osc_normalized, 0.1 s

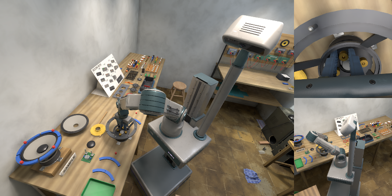R 323 -210 62, 0 0 -100, -39 92 0, 20. Base. Camera 630 359 848, -52 -59 -62, -80 59 10

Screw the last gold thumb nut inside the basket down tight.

[0.002, 0.002, 0.010, 0.002, -0.002, 0.058, 0.48, 0.000, 0.000, 0.000]
